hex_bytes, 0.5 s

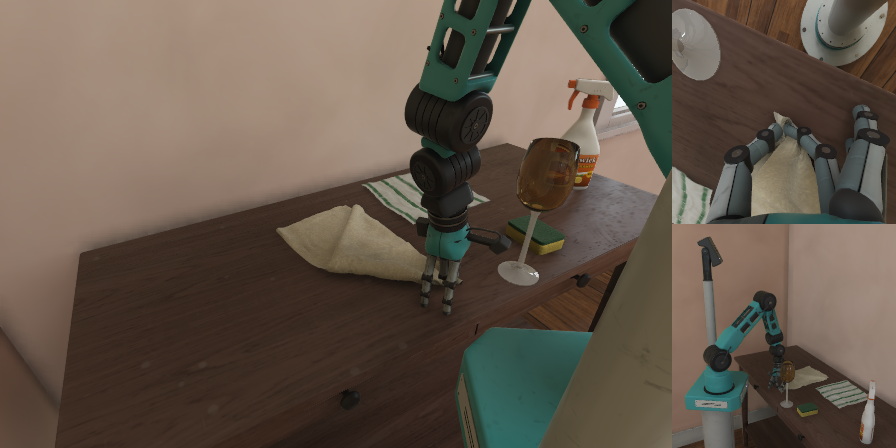R 191 425 506, 20 97 10, -57 20 -80, 0, tips 0 -8 123, 19 73 118, 0 6 124, -19 72 118. Camera 452, -2 52 85, 100 3 0

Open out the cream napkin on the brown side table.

803804806800800800C378007118198008B177F80091D8248008B177F
